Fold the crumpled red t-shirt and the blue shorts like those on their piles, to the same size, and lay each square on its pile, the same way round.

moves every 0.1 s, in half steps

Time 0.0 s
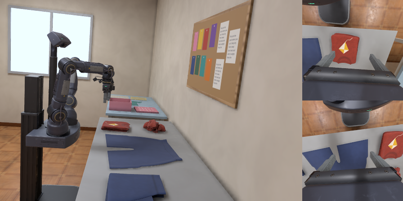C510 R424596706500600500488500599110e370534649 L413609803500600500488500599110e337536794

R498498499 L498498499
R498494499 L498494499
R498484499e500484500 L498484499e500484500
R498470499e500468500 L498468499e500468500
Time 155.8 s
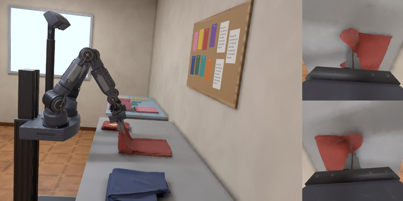C510 R464635656533594507406533489003e402515643 L457635713533594501594467511002e394515709

R471522530509496505500 L480524462490502502500
R469526526509496505500 L476526466490502502500
R469526518507498504500 L476526476492502501500
R471526509506498502500 L473526485494502500500
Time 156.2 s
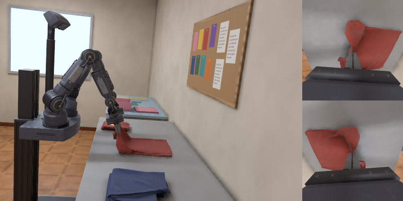C510 R458641662529595513406531489003e405516641 L453641706532595494594469512002e397516712

R470528504 L472528489496502502500
R469530499503498500500 L468530491497502500500
R467530498 L468530494496502499500
R470528498503500500500 L468528494
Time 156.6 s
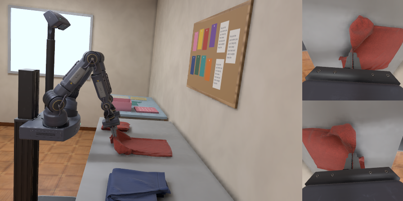C510 R452647662529594516406531489003e410519640 L447647704532594491594469511002e401519716

R472524499 L473524495
R476520497502498501500 L477520496
R481514497502498501500 L481514497497500500500
R490508499 L489508498
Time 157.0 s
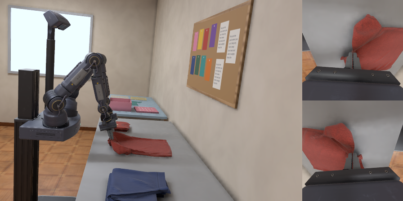C510 R447652662529594517406531488003e413521639 L442652703532594490594469511002e404521718

R494502500
hold
hold
hold
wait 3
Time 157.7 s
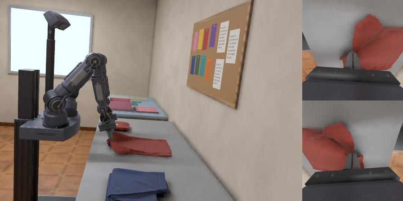C510 R447652662529594517406531488003e413521639 L442652703532594489594469511002e405521719

R495504496498500499500 L495504503503500500500
R492510493497502497500 L490510505504500498500
R488516490497502497500 L486516507504498498500
R485518487495502496500 L482518508507498498500
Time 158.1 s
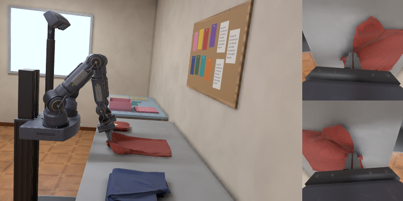C510 R445655660530594515406532489003e414523641 L440655705533594492594468511002e406523718

R483520483494502495500 L480520511508498497500e515514489
R480520480493502496500e510516522 L475518513508498497500e518516492
R479516479494502495500e508514518 L473516516507496495500e517516493
R477512478494504492500e507514519 L473512516507496495500
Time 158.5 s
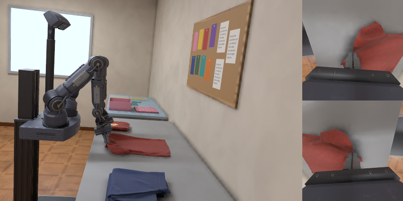C510 R442659656534593510407535489003e416525645 L435659708536593498593465511002e409526716

R474512475494504492500 L470512516507498495500
R474510475494502492500 L470510516508498494500
R474510478495502493500 L468510515508498494500
R473510482495502493500 L470510511508498494500
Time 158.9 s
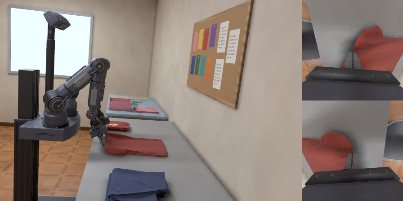C510 R437661651539592506409540489003e418529649 L429661711540592504591460511002e412529713

R474512488497502492500 L471512506504498493500
R472514489499500492500 L470514504501498493500
R472514492501500493500 L472516502501500493500
R476514495501500493500 L476514500501500493500
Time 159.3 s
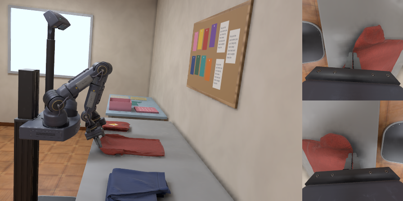C510 R431664649545589505411545489003e421535654 L424664712544589505589455510002e417535711

R480510496 L480510499
R484508497501500496500 L484508500501500496500
R491504498 L490504499
hold
